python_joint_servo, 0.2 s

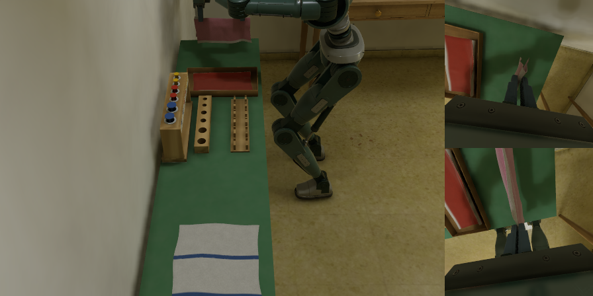R joints 89 27 -85 119 -89 94 -89, 348 -53 194, 0 0 -100, 1 -100 0, 2. L joints 88 -4 -82 56 83 -95 59, 530 -58 194, 2 1 -100, 0 -100 -1, 8. Torso joints 348. Base. Camera 339 1803 1195, 5 -72 -69, -100 -3 -4
right.servo_j([1.554, 0.476, -1.488, 2.069, -1.546, 1.641, -1.558])
right.gripper.move(0.002)
left.servo_j([1.540, -0.068, -1.439, 0.977, 1.454, -1.661, 1.037])
left.gripper.move(0.008)
torso.move(0.348)
base.move(0.000, 0.000, 0.000)

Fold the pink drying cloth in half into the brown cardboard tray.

right.servo_j([1.554, 0.472, -1.489, 2.067, -1.546, 1.642, -1.557])
right.gripper.move(0.001)
left.servo_j([1.539, -0.064, -1.438, 0.982, 1.454, -1.660, 1.038])
left.gripper.move(0.007)
base.move(0.000, 0.007, 0.000)
